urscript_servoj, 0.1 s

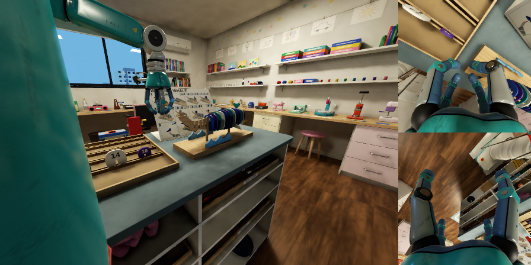R joints 123 67 -89 110 -54 90 156, 371 -196 1179, 0 0 -100, 0 100 0, 126, tips 0 -73 123, 72 0 123, 0 72 123, -72 0 123. L joints 39 116 -46 111 -69 75 91, 324 536 1022, 1 0 -100, 19 98 0, 25, tips 0 20 123, 19 0 123, 0 -19 123, -19 0 123. Torso joints 451. Base. Head 52 17. Camera 134 73 1089, 59 75 -30, 78 -62 0
servoj([2.1428, 1.1778, -1.5505, 1.9278, -0.9423, 1.5785, 2.7207]) # right
rq_move(0) # right
set_thumb([0.000, -0.073, 0.123]) # right
set_index([0.072, 0.000, 0.123]) # right
set_middle([0.000, 0.072, 0.123]) # right
set_ring([-0.072, 0.000, 0.123]) # right
servoj([0.6795, 2.0224, -0.8039, 1.9456, -1.2106, 1.3104, 1.5920]) # left
rq_move(203) # left
set_thumb([0.000, 0.020, 0.123]) # left
set_index([0.019, 0.000, 0.123]) # left
set_middle([0.000, -0.019, 0.123]) # left
set_ring([-0.019, 0.000, 0.123]) # left
set_torso([0.451])
set_base([0.000, 0.000, 0.0000])
set_head([0.9014, 0.3018])

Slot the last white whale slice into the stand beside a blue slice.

servoj([2.1426, 1.1774, -1.5507, 1.9292, -0.9436, 1.5768, 2.7220]) # right
servoj([0.6732, 2.1866, -1.0203, 2.0974, -1.1830, 1.0771, 1.2155]) # left
set_middle([0.000, -0.020, 0.123]) # left
set_ring([-0.020, 0.000, 0.123]) # left
set_base([0.000, 0.000, -0.0002])
